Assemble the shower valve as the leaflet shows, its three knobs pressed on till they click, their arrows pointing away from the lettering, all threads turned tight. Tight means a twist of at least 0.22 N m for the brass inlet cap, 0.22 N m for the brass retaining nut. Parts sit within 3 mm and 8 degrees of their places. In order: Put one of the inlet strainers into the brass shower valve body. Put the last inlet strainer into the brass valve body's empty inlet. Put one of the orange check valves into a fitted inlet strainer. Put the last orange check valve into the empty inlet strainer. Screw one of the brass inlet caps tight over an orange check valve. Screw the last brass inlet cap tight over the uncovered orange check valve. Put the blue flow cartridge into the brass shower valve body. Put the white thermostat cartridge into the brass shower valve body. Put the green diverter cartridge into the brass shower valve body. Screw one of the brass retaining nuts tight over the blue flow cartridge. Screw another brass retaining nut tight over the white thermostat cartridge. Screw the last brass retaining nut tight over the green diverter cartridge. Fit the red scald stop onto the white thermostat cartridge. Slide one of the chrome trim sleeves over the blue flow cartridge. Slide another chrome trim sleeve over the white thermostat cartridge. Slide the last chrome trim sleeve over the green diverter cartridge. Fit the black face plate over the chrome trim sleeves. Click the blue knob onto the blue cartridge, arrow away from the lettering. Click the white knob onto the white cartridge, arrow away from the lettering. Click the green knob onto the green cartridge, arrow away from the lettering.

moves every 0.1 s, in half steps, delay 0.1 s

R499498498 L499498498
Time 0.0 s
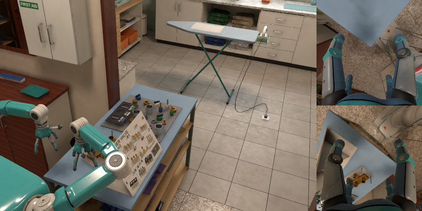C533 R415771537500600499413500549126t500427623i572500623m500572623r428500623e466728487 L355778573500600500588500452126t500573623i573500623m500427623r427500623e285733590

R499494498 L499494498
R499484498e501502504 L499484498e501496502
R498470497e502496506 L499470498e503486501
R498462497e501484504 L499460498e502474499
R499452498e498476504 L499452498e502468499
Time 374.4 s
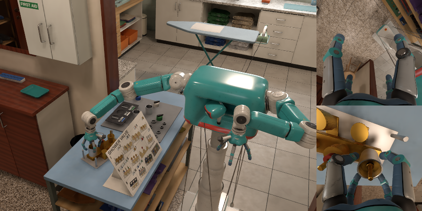C533 R409811607500600499410500457062t500462623i538500623m500538623r462500623e460736655 L595736518501600500408501539126t500573623i573500623m500427623r427500623e665697509

R517438520
R534436539t500497500i502500500m500503500r498500500
R556456563499500502500e509424590
R575482577t500498500i502500500m500502500r498500500e515392588
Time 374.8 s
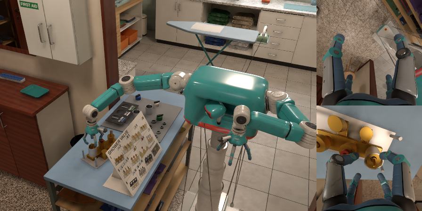C533 R414798613499600499410499457065t500461623i539500623m500539623r462500623e461723669 L595736518501600500408501539126t500573623i573500623m500427623r427500623e665697509

R586494582500498500500e516356553 Le500498500
R582496581501498498500e515342506
R566498566e513374477
R545498547501502498500
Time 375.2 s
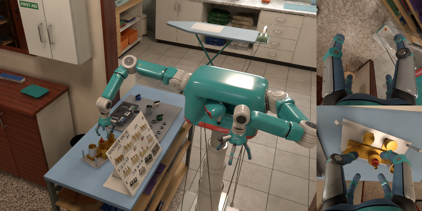C533 R429798629499600500410499456067t500460623i540500623m500540623r460500623e463699675 L595736519501600500408501539126t500573623i573500623m500427623r427500623e665697509

R522498525
hold
R501498502
hold
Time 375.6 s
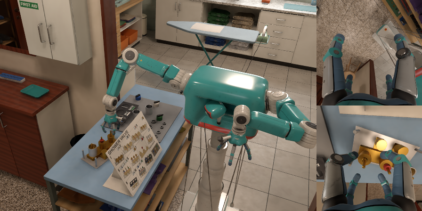C533 R435798635500600500409500458067t500460623i540500623m500540623r460500623e465688671 L595736518501600500408501539126t500573623i573500623m500427623r427500623e665697509

hold
B495500500
B486500500
B475500500
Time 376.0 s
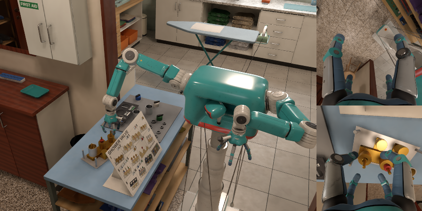C533 R436798635500600500409500457067t500460623i540500623m500540623r460500623e465688672 L595736519501600500408501539126t500573623i573500623m500427623r427500623e665697510

B465500500
B456500500
B448500500
B441500500
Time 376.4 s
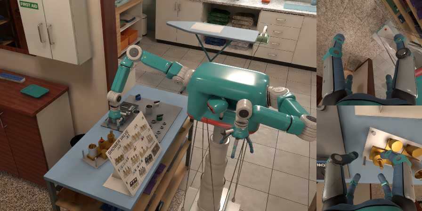C533 R442798649500600500410500457067t500460623i540500623m500540623r460500623e471688685 L601736532501600500408501539126t500573623i573500623m500427623r427500623e671697523

B436500500
B433500500
B434500500
B435500501
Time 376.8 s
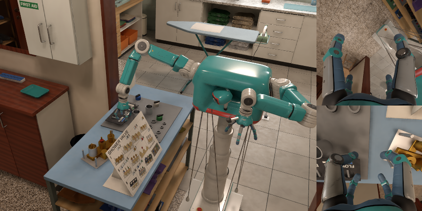C533 R454798677500600500410500457067t500460623i540500623m500540623r460500623e484688716 L613736561500600500408501539126t500573623i573500623m500427623r427500623e684697555

B437500501
B443500501
B450500501
B458500501
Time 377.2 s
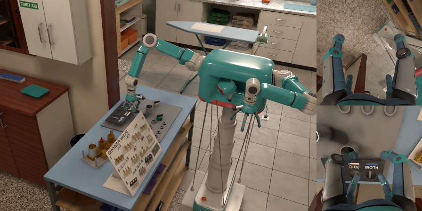C533 R464798701500600500410500457067t500460623i540500623m500540623r460500623e494688739 L624736585500600500408501539126t500573623i573500623m500427623r427500623e694697577

B468500501
B479500501
B489500501
hold
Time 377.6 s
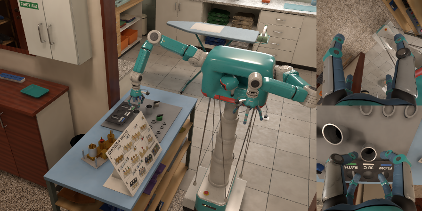C533 R469798712500600500410500457067t500460623i540500623m500540623r460500623e498688748 L629736596500600500408501539126t500573623i573500623m500427623r427500623e698697587

hold
hold
hold
R498520501 B500500500
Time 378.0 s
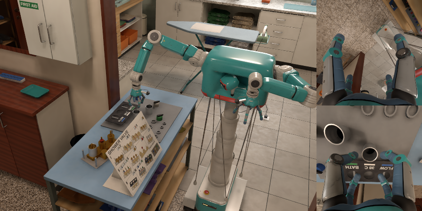C533 R469798712500600500410500457067t500460623i540500623m500540623r460500623e498688748 L629736596501600500408501539126t500573623i573500623m500427623r427500623e698697587

R494542498
R496550501
R498544499
R502524501
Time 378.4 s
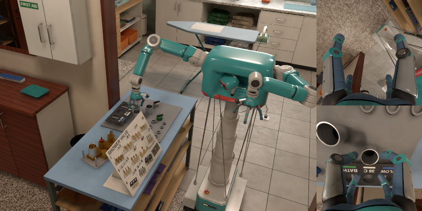C533 R468806712500600500410500457067t500460623i540500623m500540623r460500623e497703755 L628736596501600500408501539126t500573623i573500623m500427623r427500623e698697587

R502506501
hold
hold
R502516501
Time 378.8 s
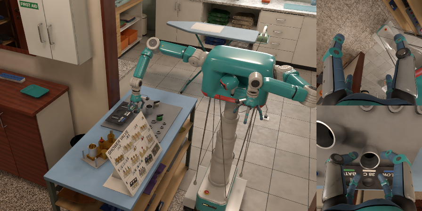C533 R468809712500600500410500457067t500460623i540500623m500540623r460500623e497704755 L629736596501600500408501539126t500573623i573500623m500427623r427500623e698697587

R502532501
R502536501
R499528502
R499516502
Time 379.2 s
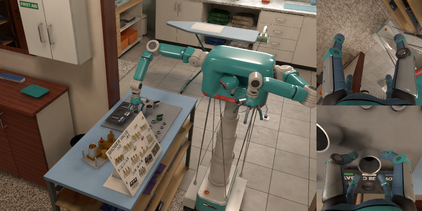C533 R468814712500600500410500457067t500460623i540500623m500540623r460500623e497711756 L629736596501600500408501539126t500573623i573500623m500427623r427500623e698697587

hold
hold
Rt500504500i496500500m500496500r504500500
R502498501t500505500i495500500m500495500r505500500
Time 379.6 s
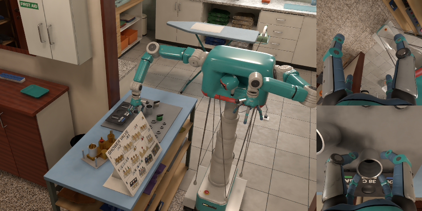C533 R468817712500600500410500457066t500460623i540500623m500540623r460500623e497714757 L629736596501600500408501539126t500573623i573500623m500427623r427500623e698697587

Ri495500500m500495500
Rt500505500i495500500m500495500r505500500
Rt500505500i495500500m500495500r505500500
Rt500505500i495500500m500495500r505500500
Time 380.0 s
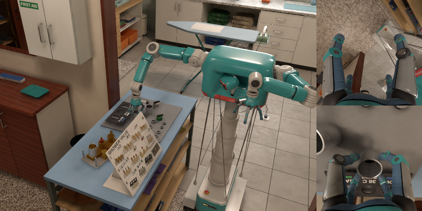C533 R468817712500600500410500457054t500466623i534500623m500534623r466500623e497714757 L629736596501600500408501539126t500573623i573500623m500427623r427500623e698697587

Rt500505500i495500500m500495500r505500500
Rt500503499i495500499m500495499r505500499
Rt500509497i486500495m500486495r514500496
Rt500515494i477500491m500477491r522500491
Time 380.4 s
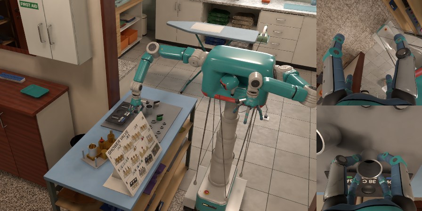C533 R468817712500600500410500457051t500468623i532500624m500532624r468500623e497714757 L629736596501600500408501539126t500573623i573500623m500427623r427500623e698697587

Rt500516494i476500490m500476490r523500490
Rr523500491
Rr522500492
Rm500477491
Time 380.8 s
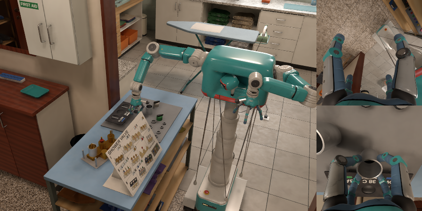C533 R468817712500600500410500457048t500469623i531500623m500531623r470500622e497714757 L629736596501600500408501539126t500573623i573500623m500427623r427500623e698697587

hold
R500492500
R500472500
R495448494
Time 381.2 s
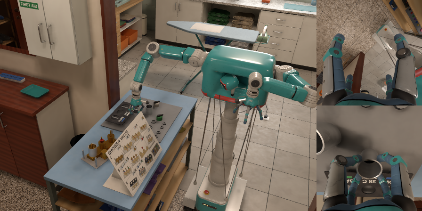C533 R468816711500600500410500457048t500469623i531500623m500531623r469500623e497711756 L629736596501600500408501539126t500573623i573500623m500427623r427500623e698697587

R477432466500498500500
R456426437500496500500
R442428416500494500500
R436434408500494500500
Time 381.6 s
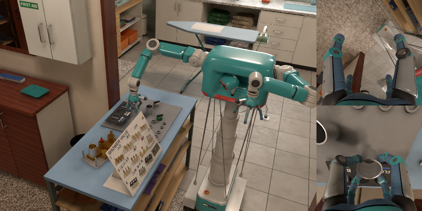C533 R462802702500600500411500455048t500469623i531500623m500531623r469500623e495710752 L629736596500600500408501539126t500573623i573500623m500427623r427500623e698697587

R436438406500494500500
R441442411500494500500
R454452430500494500500
R468466453500496500500
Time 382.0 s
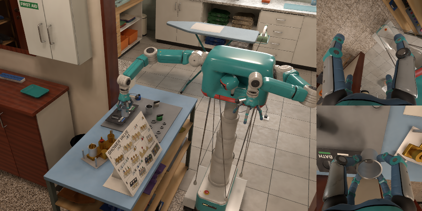C533 R449790684500600500413500451048t500470623i531500623m500531623r470500623e492719741 L629736596500600500408501539126t500573623i573500623m500427623r427500623e698697587

R484482476
hold
hold
hold
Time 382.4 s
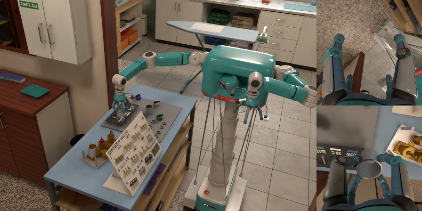C533 R445786677500600500414500450048t500470623i531500623m500531623r470500623e491722733 L629736596501600500408501539126t500573623i573500623m500427623r427500623e698697587

hold
B501500500
B507500500
B518500501
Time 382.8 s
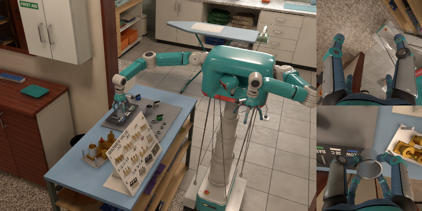C533 R445786677500600500414500450048t500470623i531500623m500531623r470500623e490722733 L629736596500600500408501539126t500573623i573500623m500427623r427500623e698697587

B531500502
B543500503
B551500504
B558500505
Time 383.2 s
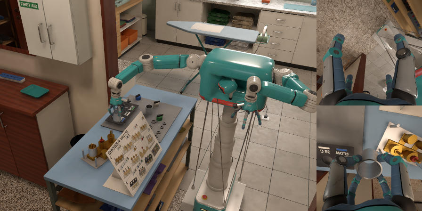C533 R437786660500600500414500449048t500470623i531500623m500531623r470500623e483722715 L621736579501600500408501539126t500573623i573500623m500427623r427500623e691697570

B562501505
B563501505
B560501502
B554501501
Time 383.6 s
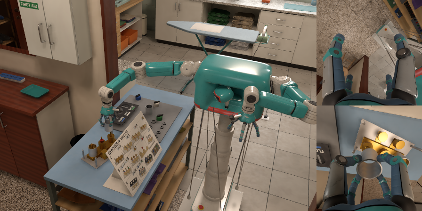C533 R427787632500600500415500448048t500470623i531500623m500531623r470500623e472722689 L613736554501600500407501537126t500573623i573500623m500427623r427500623e683697547

B545501500
B533501498
B521501497
hold
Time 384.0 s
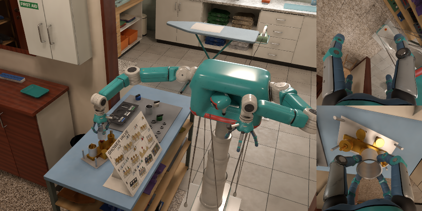C533 R422787617500600500415500447048t500470623i531500623m500531623r470500623e466722674 L608736540501600500407501537126t500573623i573500623m500427623r427500623e678697533

hold
hold
hold
hold
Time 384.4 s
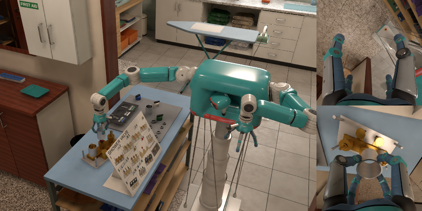C533 R422786618500600500415500448048t500470623i531500623m500531623r470500623e466722674 L607736540500600500407501537126t500573623i573500623m500427623r427500623e677697532

hold
hold
hold
hold
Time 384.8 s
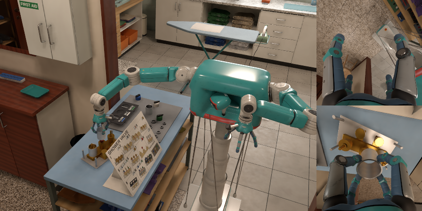C533 R422786618500600500415500448048t500470623i531500623m500531623r470500623e466722674 L607736540501600500407501537126t500573623i573500623m500427623r427500623e677697532

hold
R496506520
R490518537
R492536531500500500500
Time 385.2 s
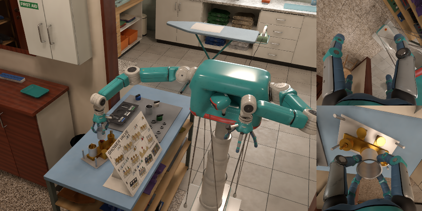C533 R421788622500600500415500448048t500470623i531500623m500531623r470500623e467722677 L607736540501600500407501537126t500573623i573500623m500427623r427500623e677697532

R498550514
R501548504
R500534500
R499524502
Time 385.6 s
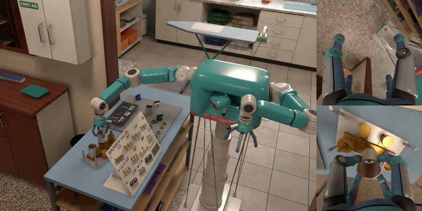C533 R420798623500600500415500448048t500470623i531500623m500531623r470500623e468727676 L607736540501600500407501537126t500573623i573500623m500427623r427500623e677697532

R501522503
R501524503
R502528501
R502530501
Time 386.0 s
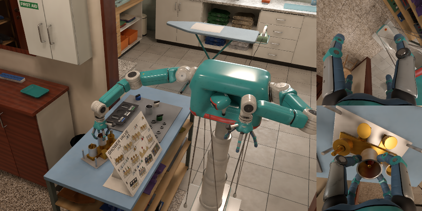C533 R421804623500600500415500448048t500470623i531500623m500531623r470500623e468730674 L607736540501600500407501537126t500573623i573500623m500427623r427500623e677697532

R499530502
R500528500
R502524501
R502514501502500501500
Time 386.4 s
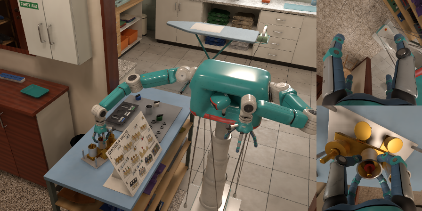C533 R421811623500600500415500448048t500470623i531500623m500531623r470500623e469734672 L607736540501600500407501537126t500573623i573500623m500427623r427500623e677697532

hold
Ri478500492r522500491
R501498503
hold
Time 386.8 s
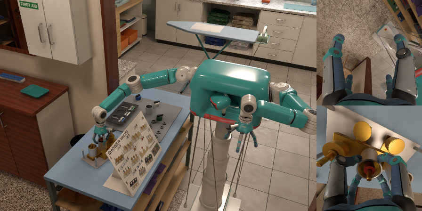C533 R420812623500600501415500448048t500470622i531500623m500531623r470500623e469735672 L607736540501600500407501537126t500573623i573500623m500427623r427500623e677697532

hold
hold
Rt500508498i488500497m500488497r512500497
Rt500501500i499500500m500499500r501500500
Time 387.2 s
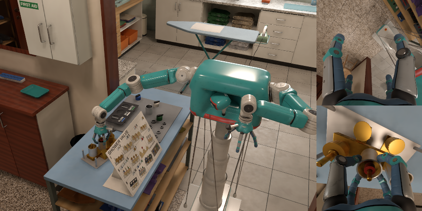C533 R420812623500600501415500448048t500469623i531500623m500531623r469500623e469735672 L607736540501600500407501537126t500573623i573500623m500427623r427500623e677697532

Rt500499500i501500500m500501500r499500500
Rt500497500i502500500m500502500r498500500
Rt500496500i503500500m500503500r497500500
Rt500495500i505500500m500505500r495500500
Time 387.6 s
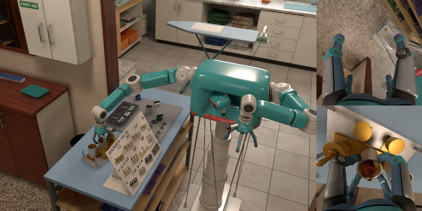C533 R421812623500600501415500448054t500466623i534500623m500534623r467500623e469735672 L607736540501600500407501537126t500573623i573500623m500427623r427500623e677697532

hold
hold
Rt500499500r498500500
hold
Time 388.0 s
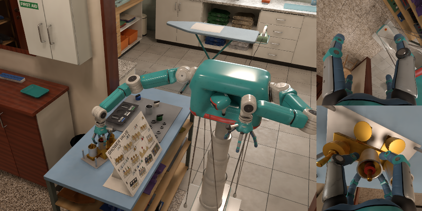C533 R421812624500600501415500448062t500463623i537500623m500538623r463500623e469735672 L607736540501600500407501537126t500573623i573500623m500427623r427500623e677697532

R500482500t500497500i503500500m500503500r497500500
R500454500498500499500
R501436503i502500500m500502500
R501434503
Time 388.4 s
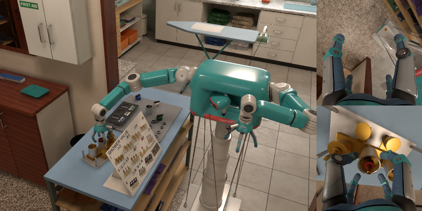C533 R420806623500600500415500448066t500460623i540500623m500540623r461500623e469733673 L607736540501600500407501537126t500573623i573500623m500427623r427500623e677697532

R501450503
R500474500
R500492500
hold
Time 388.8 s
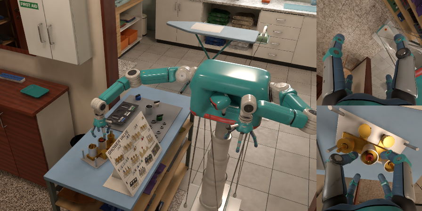C533 R421798623500600500415500448067t500460623i540500623m500540623r460500623e468727676 L607736540501600500407501537126t500573623i573500623m500427623r427500623e677697532

hold
B498500500
B491500500
B480500500
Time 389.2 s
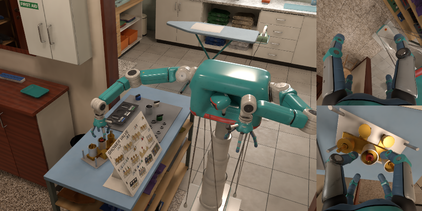C533 R421798625500600500414501448067t500460623i540500623m500540623r460500623e468727678 L607736541501600500407501537126t500573623i573500623m500427623r427500623e678697534

B470500502
B461499506
B452499506
B445498507
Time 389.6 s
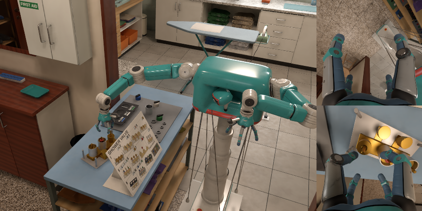C533 R427798642500600500414500449067t500460623i540500623m500540623r460500623e475727694 L613736557501600500408501538126t500573623i573500623m500427623r427500623e683697549

B439498507
B435498505
B433498504
B432498504
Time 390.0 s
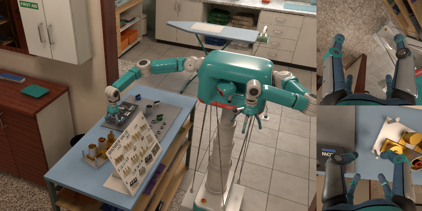C533 R437798663500600500414500448067t500460623i540500623m500540623r460500623e483727712 L623736579501600500407501537126t500573623i573500623m500427623r427500623e692697568

B434498503
B437498501
B441499500
B448499500
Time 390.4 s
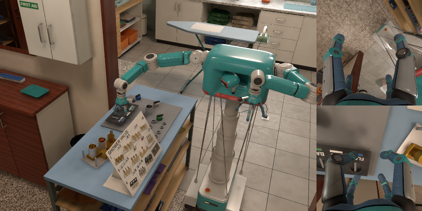C533 R448798691500600500415500448067t500460623i540500623m500540623r460500623e495727743 L636736608500600500407500537126t500573623i573500623m500427623r427500623e705697600

B456499499
B465499499
B475499499
B486499499
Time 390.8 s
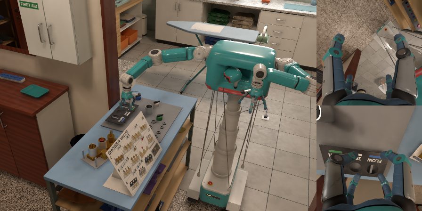C533 R454797705500600500415500448067t500460623i540500623m500540623r460500623e501727757 L642736623500600500407501537126t500573623i573500623m500427623r427500623e711697615

hold
hold
hold
hold
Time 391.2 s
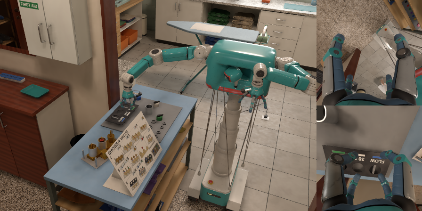C533 R454798705500600500415500448067t500460623i540500623m500540623r460500623e501727758 L642736623501600500407501537126t500573623i573500623m500427623r427500623e712697616

hold
hold
hold
R515502511 B500500500
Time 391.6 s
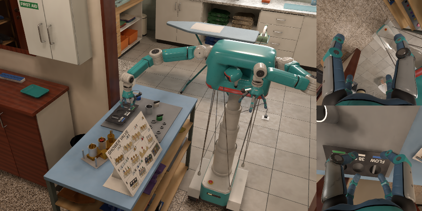C533 R454798705500600500415500448067t500460623i540500623m500540623r460500623e501727758 L642736623501600500407501537126t500573623i573500623m500427623r427500623e712697616

R536508526
R558516542
R575520552
R588524558500500500500
